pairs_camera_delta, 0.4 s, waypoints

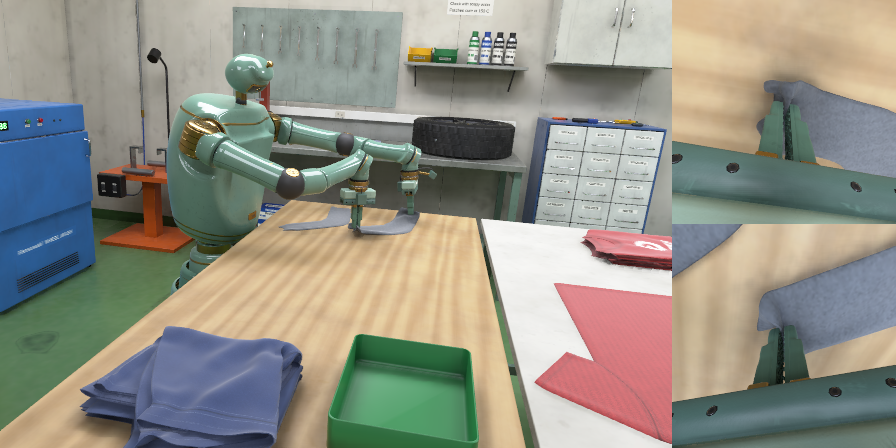R 68 1 1767, -5 96 26, 95 -3 30, 4. L 281 -49 1956, 7 97 25, -25 26 -93, 5. Base. Camera 525, 5 -96 -28

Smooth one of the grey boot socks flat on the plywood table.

R: position x=-26 y=-28 z=+0 rotation rx=+0.1 ry=-2.2 rz=-0.8 grip=+2 | L: position x=-37 y=-31 z=+10 rotation rx=+0.2 ry=-3.1 rz=+0.8 grip=-5 | base forward=+0 left=+0 turn_left=+0.0
